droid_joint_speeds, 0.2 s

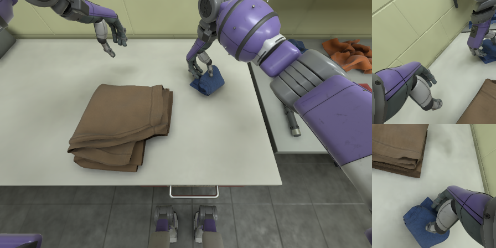R joints 95 12 -57 59 59 -91 -25, 593 -67 850, -21 -42 -88, 41 78 -47, 43, tips 15 18 125, 21 76 126, 4 75 126, -13 73 122. L joints 129 57 -103 100 78 -51 28, 592 219 963, 0 0 -100, -94 34 0, 43, tips 15 -18 124, 21 -76 125, 4 -76 125, -13 -76 121. Torso joints 392. Base. Head 0 62. Camera 163 0 1252, 47 0 -88, 0 -100 0

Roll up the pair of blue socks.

[-0.15, 0.15, 0.15, 0.29, 0.03, 0.23, 0.06, 0.49, 0.000, 0.012, -0.001, 0.005, -0.011, 0.002, 0.000, 0.000, 0.000, -0.001, 0.019, -0.004, 0.00, 0.00, 0.00, 0.00, 0.00, 0.00, 0.00, 0.55, 0.000, 0.000, 0.000, 0.000, 0.000, 0.000, 0.000, 0.000, 0.000, 0.000, 0.000, 0.000, 0.000, 0.000, 0.000, 0.00, 0.00, 0.00]
